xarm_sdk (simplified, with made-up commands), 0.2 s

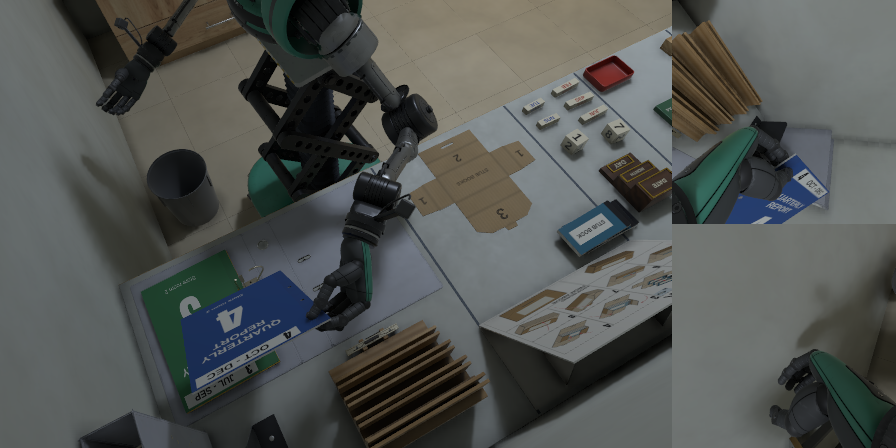R 478 -159 914, 71 65 25, 56 -33 -76, 30, tips 15 24 124, 21 70 125, 4 70 125, -12 70 121, -27 72 109. L 346 703 1137, 99 10 13, -1 -78 63, 0, tips 16 -44 121, 21 -56 124, 5 -55 123, -12 -54 122, -27 -55 109. Base. Camera 405 918 1824, -22 -42 -88, -84 54 -5
right.set_servo_cartesian([477.5, -158.6, 914.4, -71.9, -37.1, -58.7])
right.set_gripper_position(270)
right.move_thumb(15.2, 24.2, 123.9)
right.move_index(20.9, 69.8, 125.2)
right.move_middle(4.0, 69.5, 125.4)
right.move_ring(-12.5, 70.2, 121.4)
right.move_little(-27.1, 72.3, 109.0)
left.set_servo_cartesian([345.8, 703.2, 1137.1, 77.9, -50.0, 105.2])
left.set_gripper_position(0)
left.move_thumb(16.5, -44.2, 121.5)
left.move_index(20.6, -55.5, 124.2)
left.move_middle(5.1, -54.9, 123.3)
left.move_ring(-12.3, -54.1, 121.6)
left.move_little(-27.0, -55.5, 109.0)
base.move(0.0, 0.0, 0.0)

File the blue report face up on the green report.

right.set_servo_cartesian([477.7, -158.8, 914.6, -71.9, -37.1, -58.7])
right.move_thumb(15.0, 23.5, 123.8)
right.move_index(20.9, 69.7, 125.1)
right.move_ring(-12.4, 70.1, 121.3)
right.move_little(-27.1, 72.4, 109.0)
left.set_servo_cartesian([371.1, 674.8, 1116.4, 80.0, -42.0, 102.2])
left.move_thumb(20.3, -81.2, 96.9)
left.move_index(18.7, -27.8, 107.7)
left.move_middle(5.0, -43.6, 117.9)
left.move_ring(-11.2, -48.8, 119.2)
left.move_little(-27.1, -55.9, 109.0)
